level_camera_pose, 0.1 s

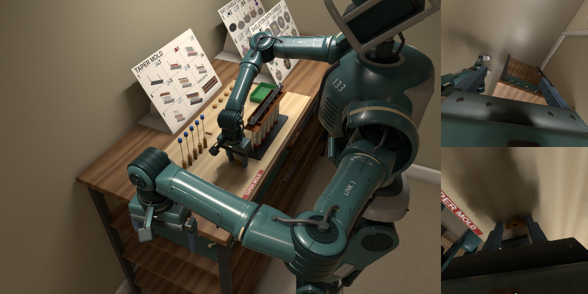R 16 856 931, 11 98 15, -81 0 59, 50. L -148 634 451, 0 100 0, -95 0 31, 110. Base. Camera 1742, -4 65 76, 100 5 0
R504714483511598515419500559050 L463658363500600500405500531110 B500500500

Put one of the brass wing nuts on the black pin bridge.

R504714483511598515419500559026
